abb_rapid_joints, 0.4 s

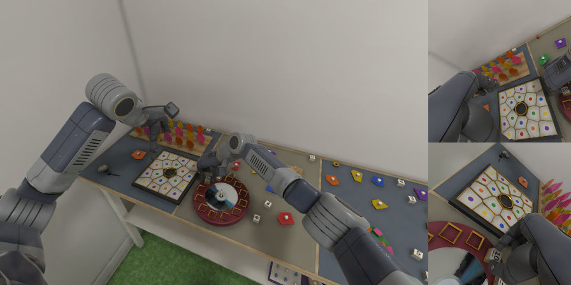R joints -6 63 -59 36 76 -57 -47, 586 97 830, 0 1 -100, 27 96 1, 6, tips 15 31 124, 15 61 125, 6 45 62, -10 43 56, -22 41 51. L joints 46 68 -55 101 47 -97 33, 527 222 1051, 0 0 -100, -100 0 0, 96, tips 15 12 123, 21 -106 124, 4 -106 125, -13 -107 122, -28 -104 102. Torso joints 568. Base. Camera 104 0 1441, 74 11 -66, 14 -99 -1
T_ROB_R: MoveAbsJ [-6.0,63.2,-58.8,36.1,76.1,-57.1,-46.7], vmax, fine, tool0;
T_ROB_R: g_MoveTo 6.5;
T_ROB_R: Set_thumb [15.4,31.2,124.2];
T_ROB_R: Set_index [15.5,60.7,125.2];
T_ROB_R: Set_middle [6.2,44.6,62.4];
T_ROB_R: Set_ring [-9.8,43.5,55.6];
T_ROB_R: Set_little [-21.7,41.4,50.8];
T_ROB_L: MoveAbsJ [46.1,67.8,-54.5,101.5,47.4,-97.1,32.7], vmax, fine, tool0;
T_ROB_L: g_MoveTo 96.0;
T_ROB_L: Set_thumb [15.1,12.0,123.1];
T_ROB_L: Set_index [21.1,-105.7,124.2];
T_ROB_L: Set_middle [4.0,-106.2,125.3];
T_ROB_L: Set_ring [-12.5,-106.9,121.5];
T_ROB_L: Set_little [-28.1,-104.4,102.2];
Set_torso [567.9];
Set_base [0.0,0.0,0.0];

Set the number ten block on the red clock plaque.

T_ROB_R: MoveAbsJ [-6.4,63.1,-58.7,35.4,76.2,-56.8,-47.2], vmax, fine, tool0;
T_ROB_R: g_MoveTo 10.2;
T_ROB_R: Set_thumb [15.2,28.2,124.5];
T_ROB_R: Set_index [15.4,64.6,125.4];
T_ROB_R: Set_middle [6.1,44.7,63.0];
T_ROB_R: Set_ring [-10.0,43.0,55.7];
T_ROB_R: Set_little [-21.3,41.2,51.0];
T_ROB_L: MoveAbsJ [46.1,67.8,-54.5,101.4,47.4,-97.1,32.6], vmax, fine, tool0;
Set_base [0.1,0.1,0.0];
